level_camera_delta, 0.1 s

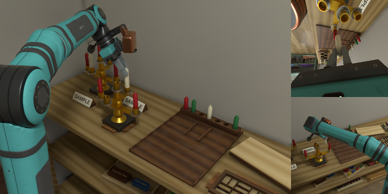R -83 514 1060, 50 86 -11, 21 0 98, 17. Camera 782, -1 51 86, 100 2 0

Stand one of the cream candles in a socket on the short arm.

R438509500500500501483
